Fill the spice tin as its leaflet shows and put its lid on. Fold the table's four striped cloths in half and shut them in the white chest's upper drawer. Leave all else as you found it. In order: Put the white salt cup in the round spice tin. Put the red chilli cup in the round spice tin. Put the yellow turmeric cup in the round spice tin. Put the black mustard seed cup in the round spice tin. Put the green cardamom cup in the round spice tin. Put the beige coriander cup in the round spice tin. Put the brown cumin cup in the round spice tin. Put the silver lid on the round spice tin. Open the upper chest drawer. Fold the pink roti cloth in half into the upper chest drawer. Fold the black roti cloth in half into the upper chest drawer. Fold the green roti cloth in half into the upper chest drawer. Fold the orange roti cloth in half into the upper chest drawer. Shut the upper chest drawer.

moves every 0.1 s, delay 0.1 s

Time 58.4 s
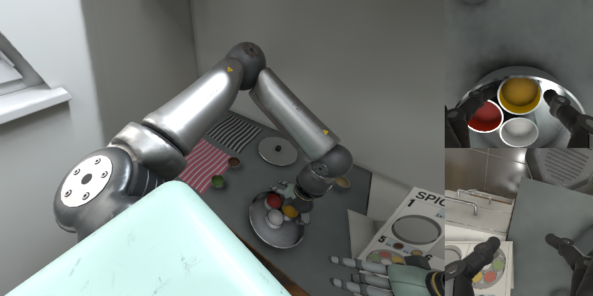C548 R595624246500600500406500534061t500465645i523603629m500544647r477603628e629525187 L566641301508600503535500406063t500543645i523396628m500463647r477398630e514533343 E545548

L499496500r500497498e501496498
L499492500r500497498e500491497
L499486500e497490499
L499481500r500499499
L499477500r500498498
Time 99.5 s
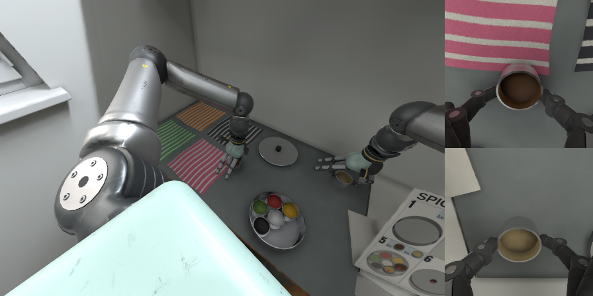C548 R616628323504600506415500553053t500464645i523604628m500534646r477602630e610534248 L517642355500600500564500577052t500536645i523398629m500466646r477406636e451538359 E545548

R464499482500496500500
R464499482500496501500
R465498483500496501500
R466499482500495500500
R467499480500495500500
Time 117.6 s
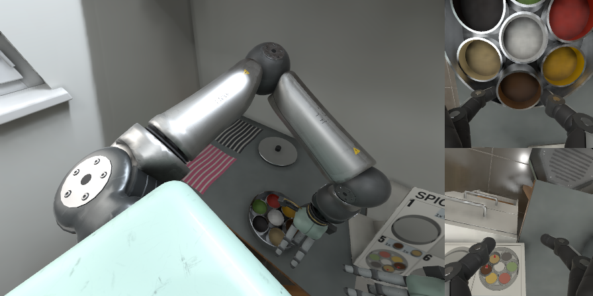C548 R601624241500600500406500534061t500459645i523604628m500537647r477602629e629528179 L564638283500600500561500579052t500536645i523396628m500466646r477398630e524532334 E545548

L499505500
L499504500
L498502500
hold
hold
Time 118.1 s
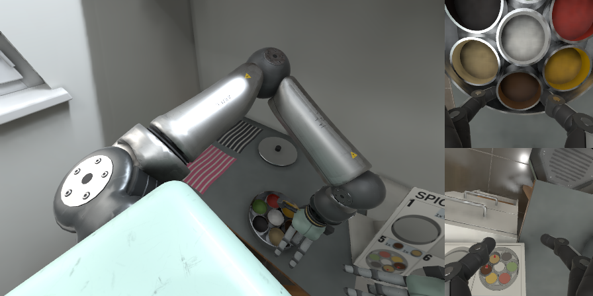C548 R601624241500600500406500534061t500459645i523604628m500537647r477602629e629528179 L564640283500600500561500579052t500536645i523396628m500466646r477398630e524533334 E545548

hold
L499500500
L499501500
L499501500
hold
hold
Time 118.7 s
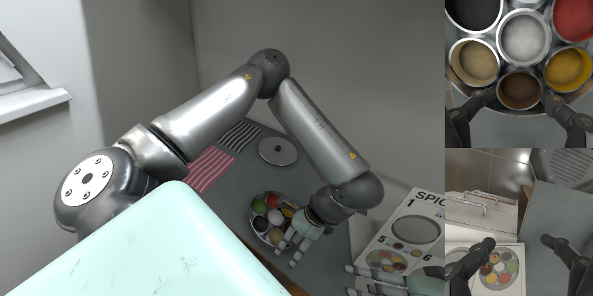C548 R601624241500600500406500534061t500459645i523604628m500537647r477602629e629528179 L564641283500600500561500579052t500536645i523396628m500466646r477398630e524534334 E545548

Lt500506500m500496500r500498498
Lt500511500m500493500
Lt500514499m500490500
Lt500509499m500494500r500498498
Lt500499500m500499500
Lt500494500m500504500
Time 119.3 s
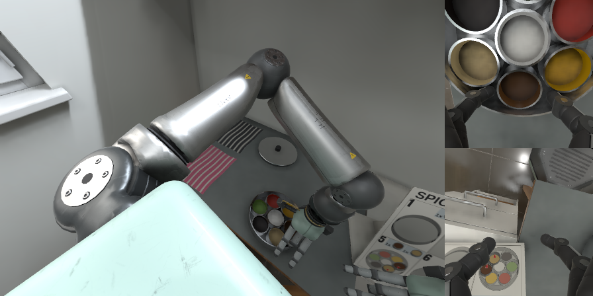C548 R601624241500600500406500534061t500459645i523604628m500537647r477602629e629528179 L564640283500600500561500579070t500546644i523396628m500459646r477398629e524533334 E545548

Lt500491501m500507501
Lt500495500m500505500
Lt500498500m500501500
hold
Lm500498500
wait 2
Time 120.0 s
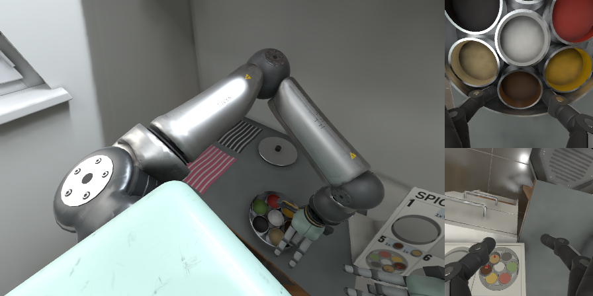C548 R601624241500600500406500534061t500459645i523604628m500537647r477602629e629528179 L564641283500600500561500579060t500541645i523396628m500463646r477398629e524534334 E545548

L499498500
L499496500
L498490500
L498485500
L499482500
L499481500
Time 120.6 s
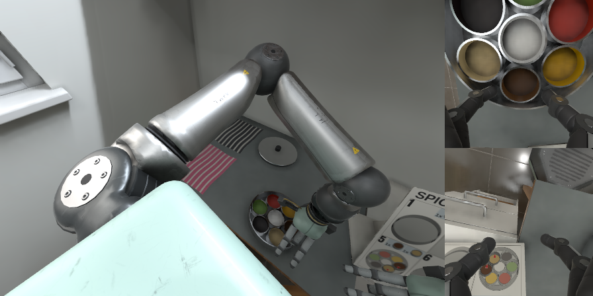C548 R601624241500600500406500534061t500459645i523604628m500537647r477602629e629528179 L564635283500600500561500579061t500541645i523396628m500463646r477398629e523530334 E545548

L499481500
L499483500
L499488500
L499493500
L499497500e499496499
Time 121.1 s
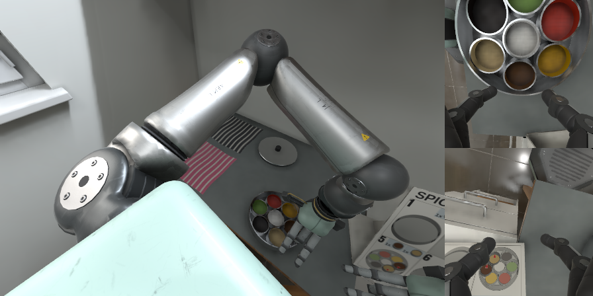C548 R601624241500600500406500534061t500459645i523604628m500537647r477602629e629528179 L564628283500600500561500579061t500541645i523396628m500463646r477398629e521526334 E545548

hold
hold
hold
L498500502t500499500i500501501r500499499
L499500505
L500499514
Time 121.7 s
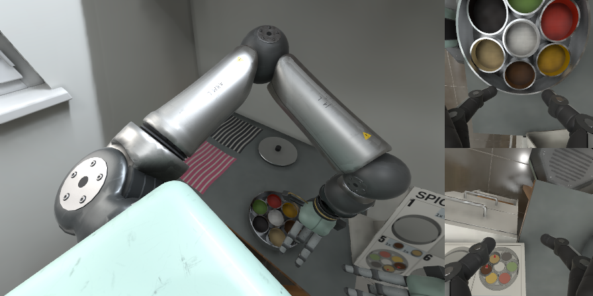C548 R601624242500600500406500534061t500459645i523604628m500537647r477602629e629528179 L564627284500600500561500579060t500540645i523396628m500463646r477398630e520525334 E545548

L501499524
L502499534
L503498540
L503498542
L503498542
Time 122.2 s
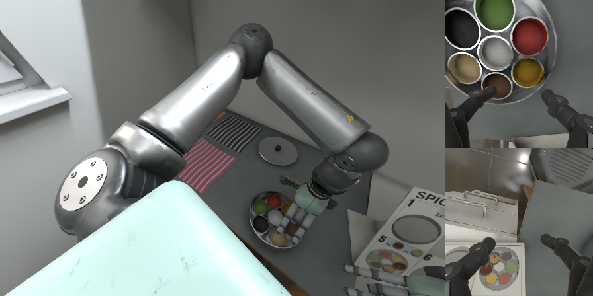C548 R601624241500600500406500534061t500459645i523604628m500537647r477602629e629528178 L566627302500600500561500579060t500540645i523397629m500463646r477398630e512525341 E545548

L504498543e485497510
L504498542e487497508
L503499543e488499507
L503499542
L504499543
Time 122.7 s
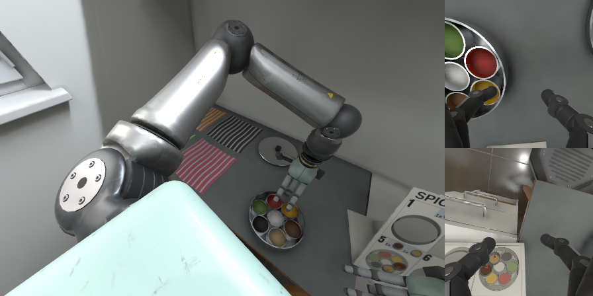C548 R601624241500600500406500534061t500459645i523604628m500537647r477602629e629528178 L569627326500600500561500579060t500540645i523397629m500463646r477398630e504524346 E545548

L504500545500501500500
L504502544
L504504542
L504506541
L505506542
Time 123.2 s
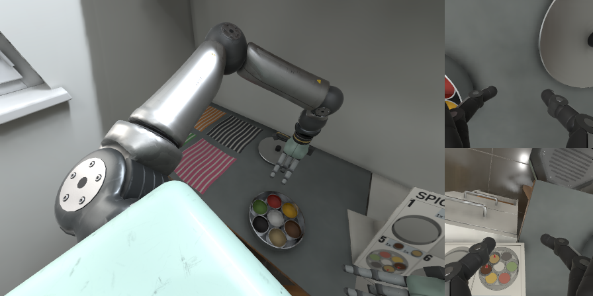C548 R601624241500600500406500534061t500459645i523604628m500537647r477602629e629528178 L571628347499600500562501579060t500540645i523397629m500463646r477398630e503527348 E545548

L505506541
L505507541
L505507540e512518498
L505506539
L504505535
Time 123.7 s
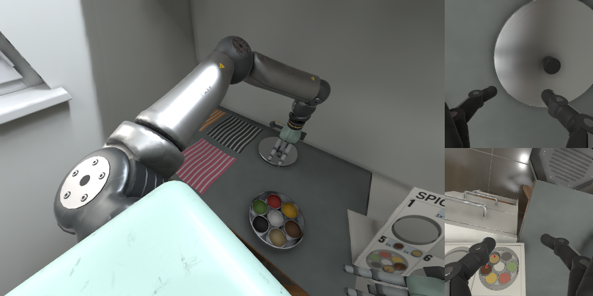C548 R601624241500600500406500534061t500459645i523604628m500537647r477602629e629528178 L574632370499600500562501579060t500540645i523397629m500463646r477398630e509534346 E545548

L503504528e516519493
L501503516e510516496
L500501507500499499500
hold
hold
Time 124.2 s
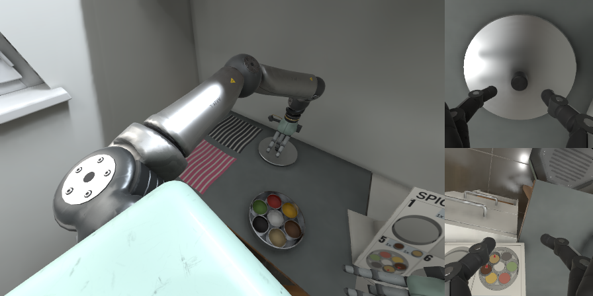C548 R601623241500600500406500534061t500459645i523604628m500537647r477602629e629528178 L575634381500600500561500579060t500540645i523397629m500463646r477398630e513539345 E545548

hold
hold
Lt500497500m500503500r500499499
L498501500t500495500m500505500
L498504500
L498508499t500495500m500505500
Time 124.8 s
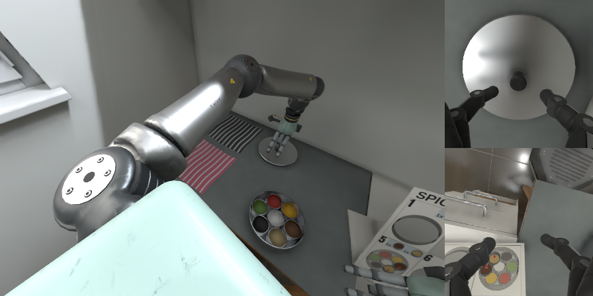C548 R601624241500600500406500534061t500459645i523604628m500537647r477602629e629528178 L575635381500600500561500579052t500536645i523397629m500467647r477399630e513540345 E545548

L498509499t500495500m500505500
L499508500
L499508500t500497500i500501501m500505499r500499499
L499508500t500488498i500503503m500519495r500501501
L498509500t500498500i500501500m500500501r500498498
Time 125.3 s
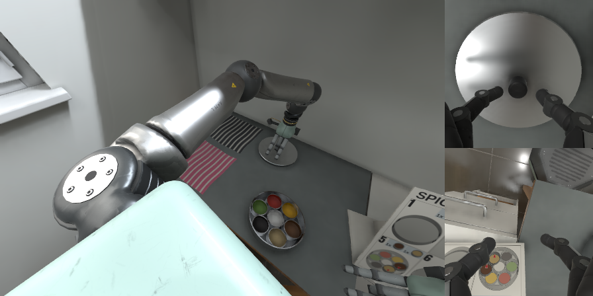C548 R601624241500600500406500534061t500459645i523604628m500537647r477602629e629528178 L575640381500600500561500579038t500531644i523398630m500475645r477399631e513543345 E545548

L498508499i500500499m500496501
L498505499i500498498m500491502
L499502500
Lm500498500
hold
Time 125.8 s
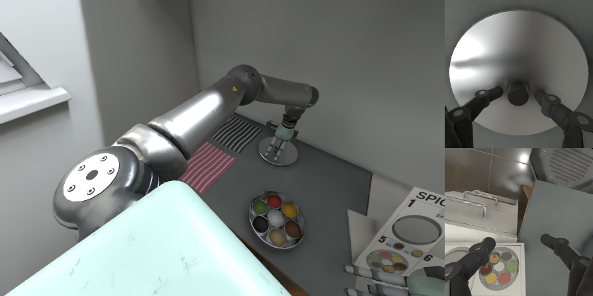C548 R601624241500600500406500534061t500459645i523604628m500537647r477602629e629528178 L575642381500600500561500579042t500530645i523397629m500471647r477399631e514545345 E545548

hold
L498500499t500497500m500504500r500498498
Lt500494500m500507500
Lt500490500m500510500
Lt500489500m500511500
Lt500497500i500501501m500505499r500498498
Lt500490496i500504504m500517493r500500499
